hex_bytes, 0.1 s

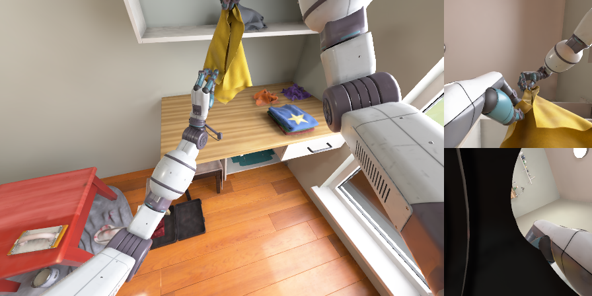R 11 12 589, -36 85 39, -90 -20 -39, 0, tips 20 43 154, 29 59 154, 5 58 153. L -34 208 575, 33 -49 81, 13 87 47, 0, tips 22 -47 154, 32 -64 155, 5 -58 153. Base. Head 0 46. Camera 1351, 0 72 69, 100 0 0

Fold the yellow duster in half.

8027D880D80580A820FFF80080080080080080080080080080A7EF7E47B18A47C6FFF800800800800800800800800800800800800800800
